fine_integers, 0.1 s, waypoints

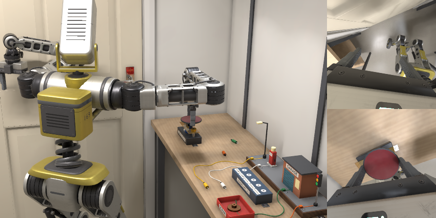R 422 -345 103, 0 -1 -100, -92 -39 0, 93. L 169 384 245, 0 0 -100, 0 -100 0, 110. Base. Camera -1456 -842 846, 89 30 -34, 32 -95 1
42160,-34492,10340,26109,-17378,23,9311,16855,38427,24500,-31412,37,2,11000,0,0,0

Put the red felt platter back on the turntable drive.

42143,-34488,9669,26073,-17512,-57,8319,16779,38413,24504,-31413,38,1,11000,65,-9,5
